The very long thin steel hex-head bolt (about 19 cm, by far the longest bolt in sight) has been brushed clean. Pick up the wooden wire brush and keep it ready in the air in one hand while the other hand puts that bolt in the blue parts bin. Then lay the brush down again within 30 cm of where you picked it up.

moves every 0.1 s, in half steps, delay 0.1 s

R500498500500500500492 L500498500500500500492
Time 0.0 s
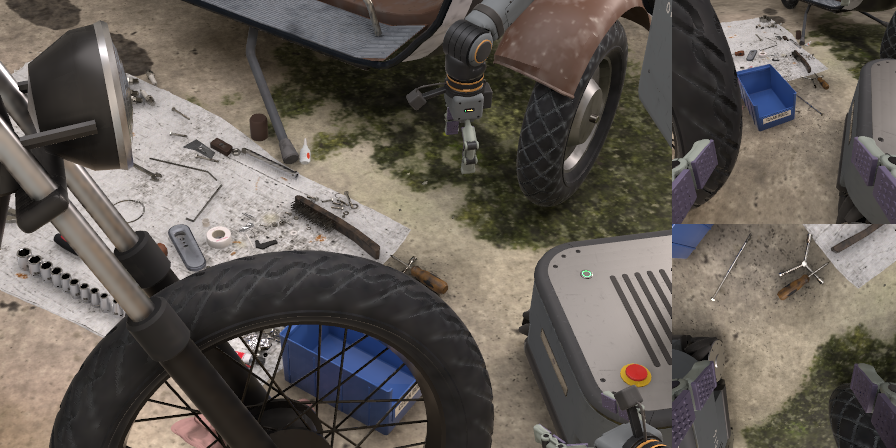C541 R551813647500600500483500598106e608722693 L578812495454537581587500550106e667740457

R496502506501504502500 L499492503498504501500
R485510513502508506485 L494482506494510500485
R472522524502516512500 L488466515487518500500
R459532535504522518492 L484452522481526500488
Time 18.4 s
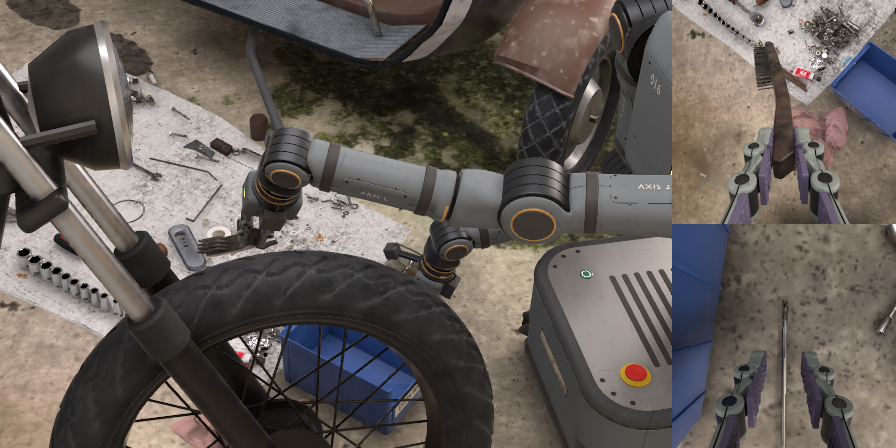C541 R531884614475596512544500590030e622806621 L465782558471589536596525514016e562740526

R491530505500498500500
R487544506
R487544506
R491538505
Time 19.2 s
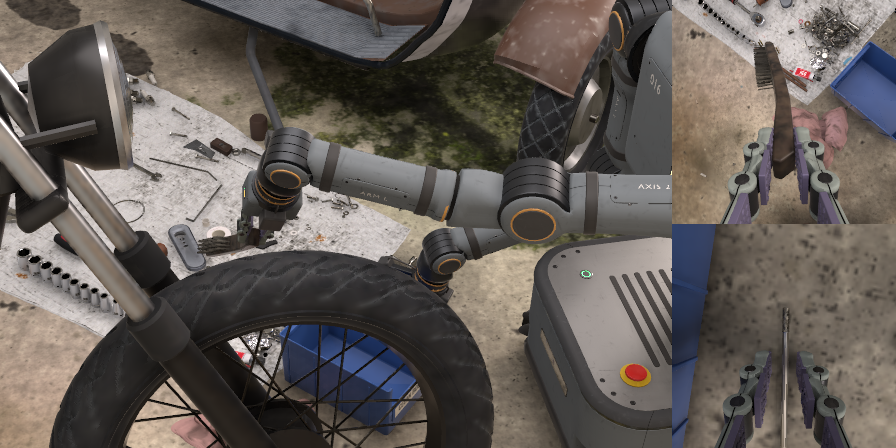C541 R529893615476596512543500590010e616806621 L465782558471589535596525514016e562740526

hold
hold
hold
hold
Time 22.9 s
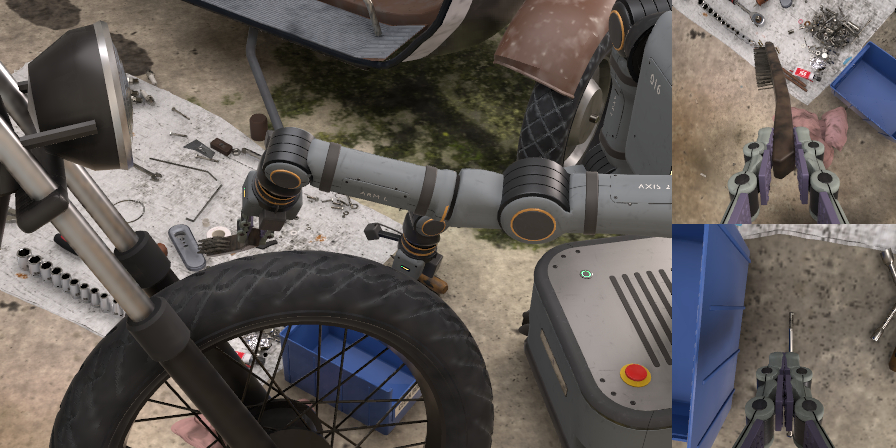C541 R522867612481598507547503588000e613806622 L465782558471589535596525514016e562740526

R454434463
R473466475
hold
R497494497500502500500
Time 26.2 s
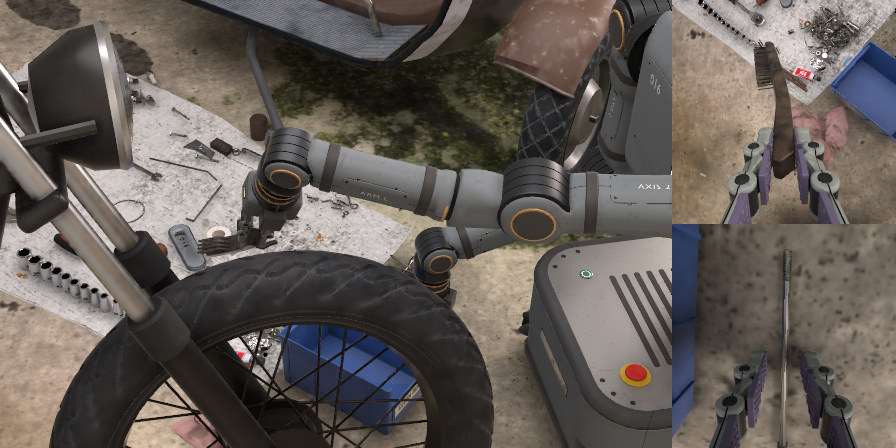C541 R535894610494600503544500590030e613806621 L465782558471589535596525514016e562740526

R500502500501500502490
R500500500500500500490
R500500500500500500490
hold
R500502500501500502490
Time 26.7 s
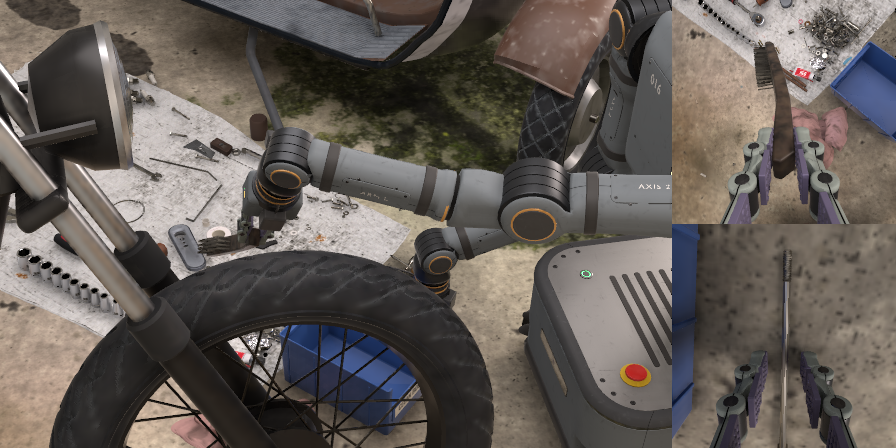C541 R535895610494600503544500590020e612806621 L465782558471589536596525514016e562740526

R500500500501500502490
R500500500501500502490
R500500500500500500487
hold
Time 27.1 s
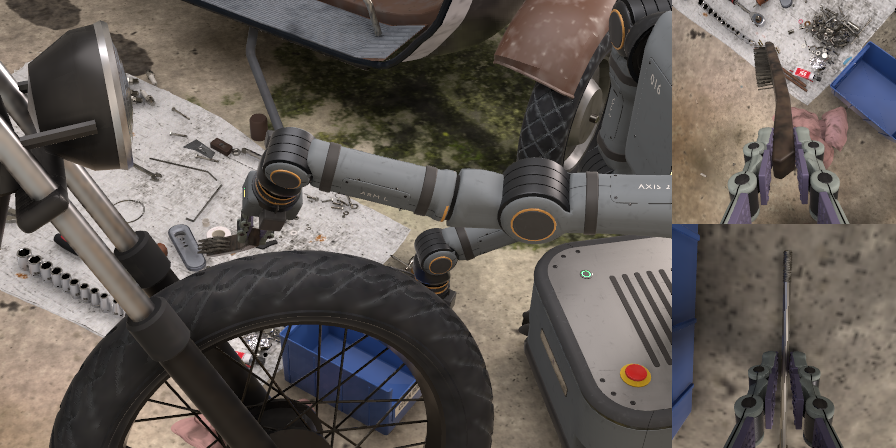C541 R535895610494600503544500590008e613806621 L465782558471589536596525514016e562740526

hold
hold
hold
hold
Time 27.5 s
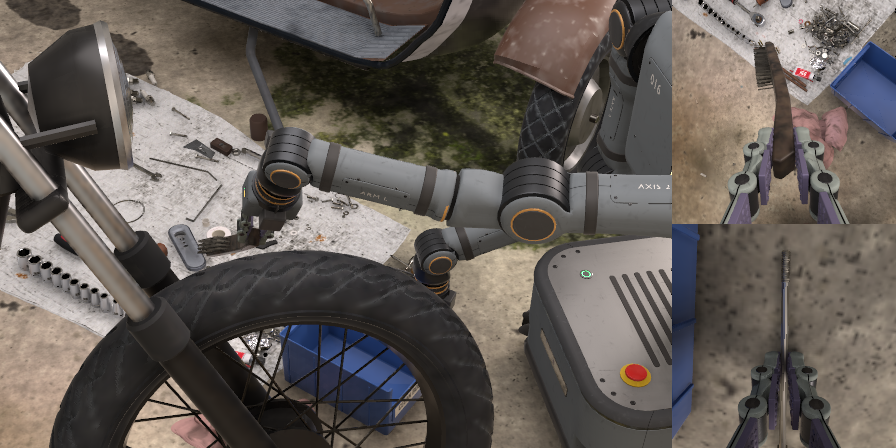C541 R535895610494600503544500590006e613806621 L465782558471589536596525514016e562740526

hold
R500478500
R500454500
R495422497
R489398493499502503500
R476378485499506503500
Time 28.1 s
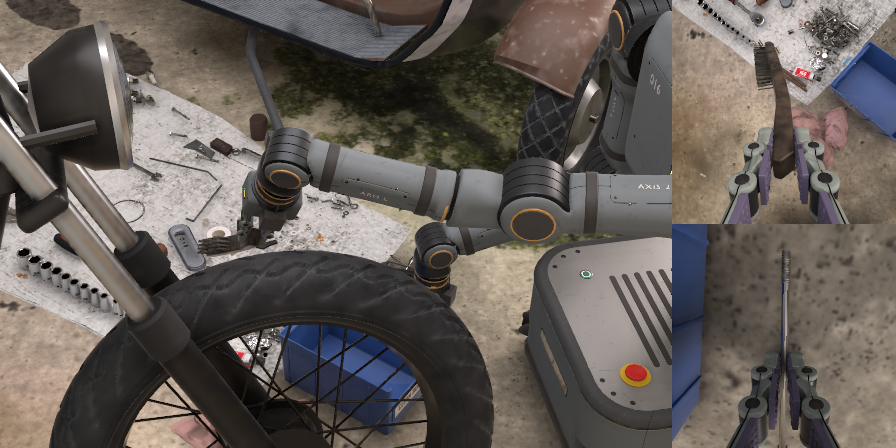C541 R535888610493600503544500590006e616806621 L465782558471589536596525514016e562740526

R465368476497508505500
R451366466495510504500
R441374454493512504500
R428398442492514503500
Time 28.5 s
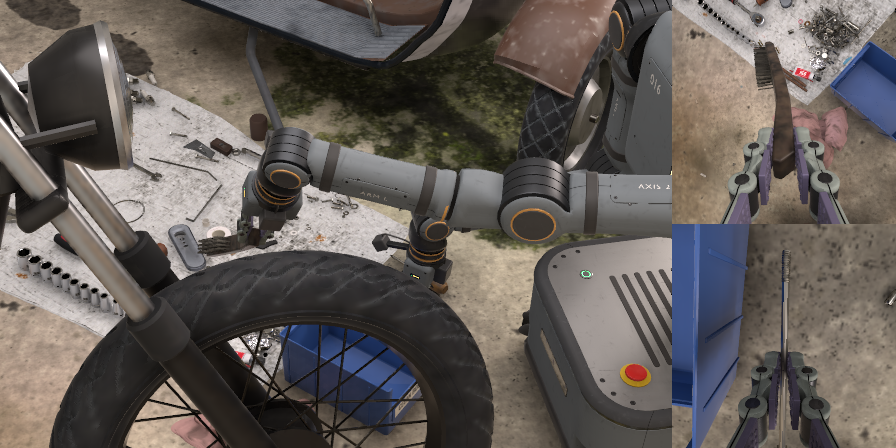C541 R531871607491600502547503588006e615806619 L465782558471589535596525514016e562740526

R422428429490514501500
R423466426490514501500
R431496432490512501500
R444516445492508501500
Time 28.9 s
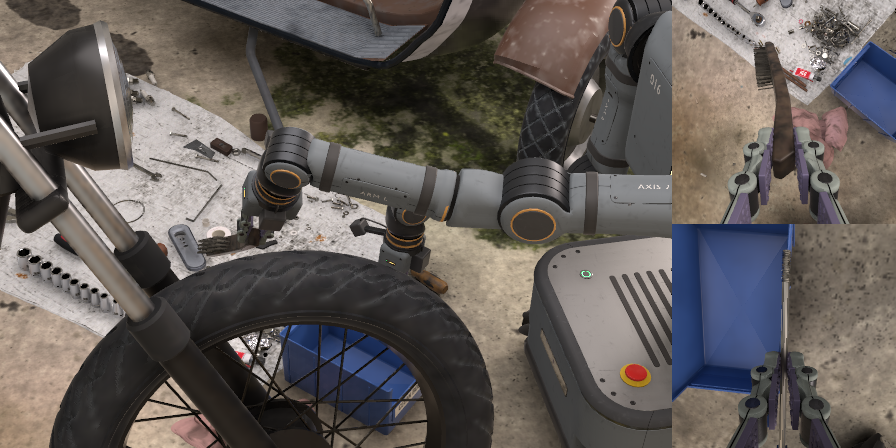C541 R518858596491600498554507584006e602804611 L465782558471589535596525514016e562740526

R458524455492506501500
R474518471
R487510485
hold
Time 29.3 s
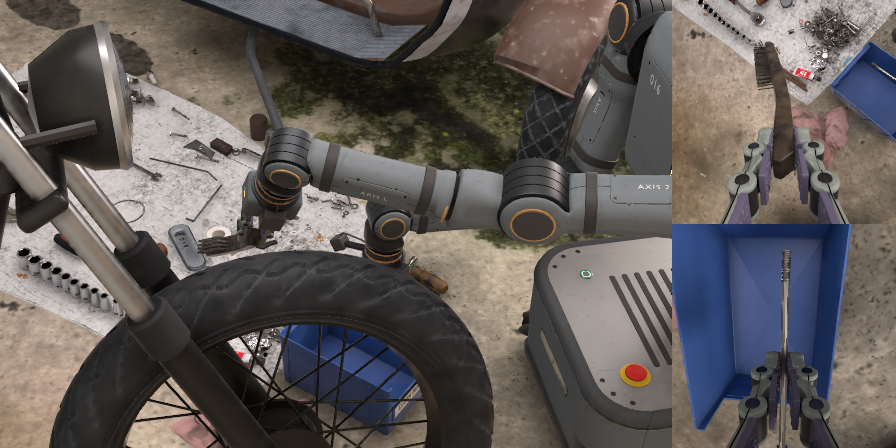C541 R511861589491599494557510582006e596803608 L465782558471589535596525514016e562740526

hold
hold
R497520497502500499500
R492544494
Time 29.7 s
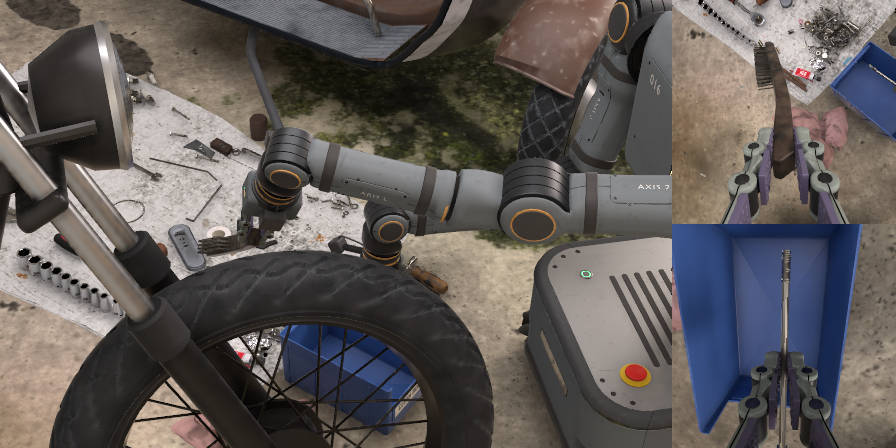C541 R510862589490599494557511582006e596802608 L465782558471589536596525514016e562740526

R481574494504502499500
R473592494506502500500
R468600494507502502500
R470600493
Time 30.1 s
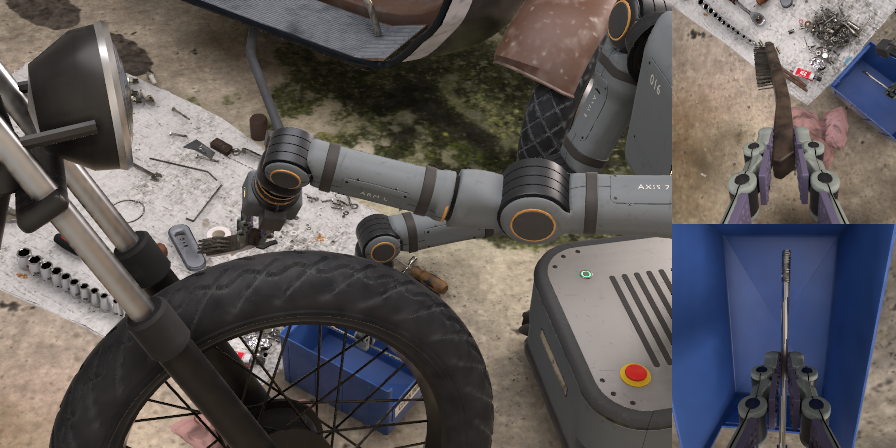C541 R507875588492600497558507581006e588800607 L465782558471589535596525514016e562740526

R477588489506500504500
R485574488
R492556488503500503500
R496540489503500501500
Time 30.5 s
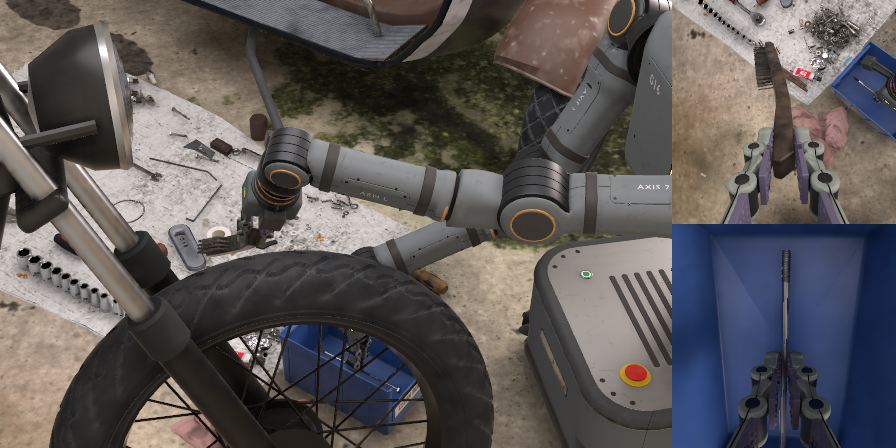C541 R504889586491600500558506582006e579794606 L465782558471589535596525514016e562740526

R499528490
R502518493503500501514
R503510495
hold
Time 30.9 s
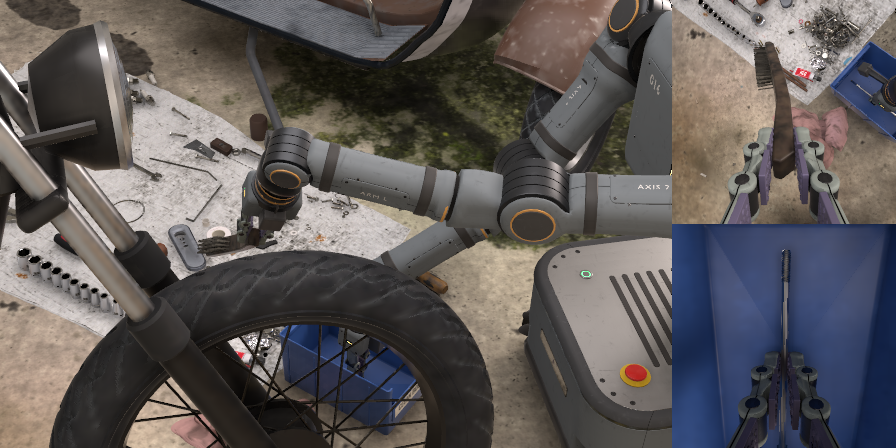C541 R504893585490600501558505582009e574791604 L465782558471589536596525514016e562740526

hold
hold
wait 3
R501488502
R501476502
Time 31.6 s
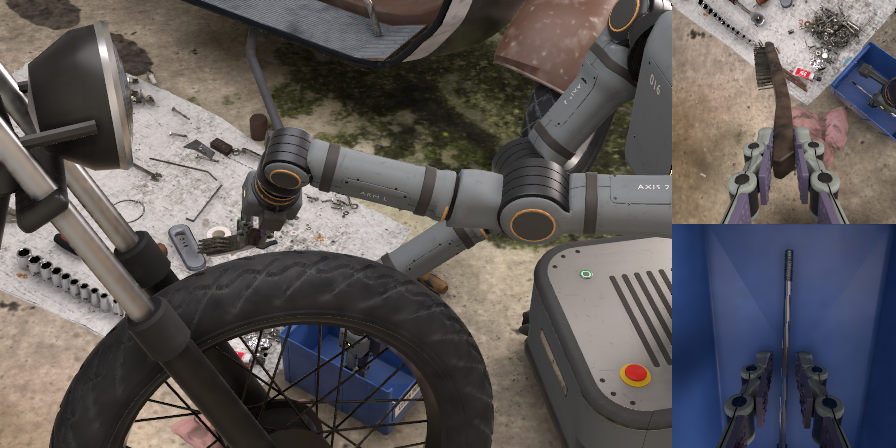C541 R503893584490599501558505582020e573790604 L465782558471589536596525514016e562740526

R499454504
R502434506
R501406510
R499384511500502500513
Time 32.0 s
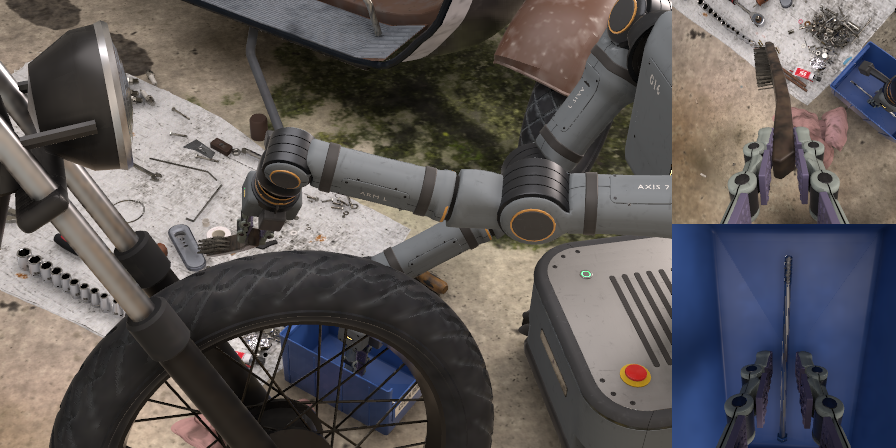C541 R503887585490599501557505582020e581796605 L465782558471589536596525514016e562740526

R489366512496504499500
R477360512492510501525
R464358512488514502500
R453360511484518501500
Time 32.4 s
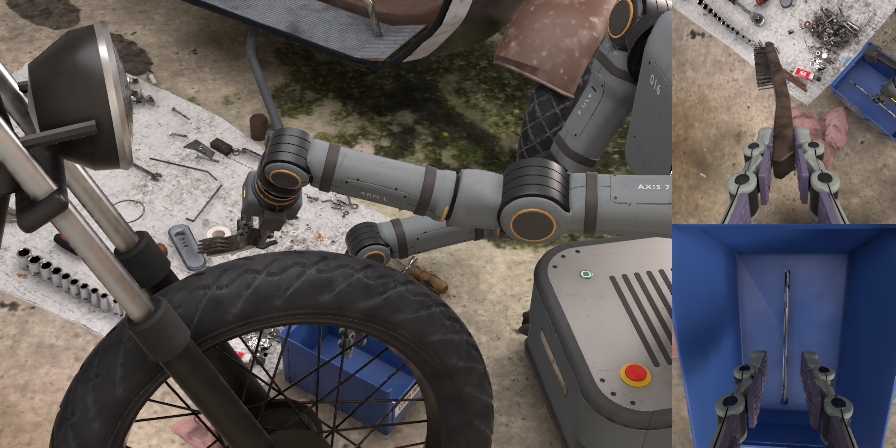C541 R501867587489599498560508580042e586798606 L465782558471589536596525514016e562740526

R446360509482522502500
R440360509480524502500
R439362507480526502500
R435362509480526502500
